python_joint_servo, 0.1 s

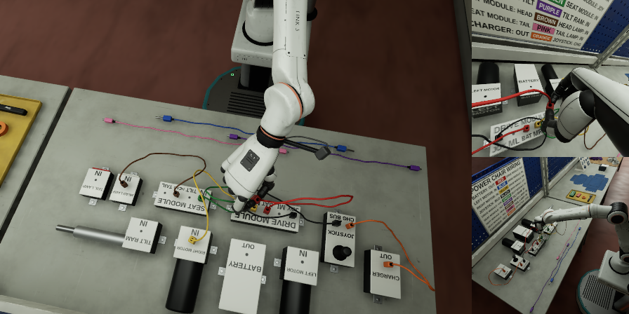R joints -10 23 88 159 -45 -94, 778 74 1038, 14 17 -98, 77 -64 0, 3, tips 24 49 154, 25 83 157, 9 64 89, -14 61 79, -31 59 72. Torso joints 505. Base. Camera 968 47 1790, -37 -6 -93, -18 98 1
arm.servo_j([-0.171, 0.409, 1.540, 2.775, -0.789, -1.645])
arm.gripper.move(0.003)
arm.move_thumb(0.024, 0.049, 0.154)
arm.move_index(0.025, 0.083, 0.157)
arm.move_middle(0.009, 0.064, 0.089)
arm.move_ring(-0.014, 0.061, 0.079)
arm.move_little(-0.031, 0.059, 0.072)
torso.move(0.505)
base.move(0.000, 0.000, 0.000)

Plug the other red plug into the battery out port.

arm.servo_j([-0.145, 0.503, 1.432, 2.759, -0.696, -1.588])
arm.gripper.move(0.000)
arm.move_thumb(0.026, 0.066, 0.147)
arm.move_index(0.029, 0.066, 0.148)
arm.move_ring(-0.014, 0.062, 0.079)
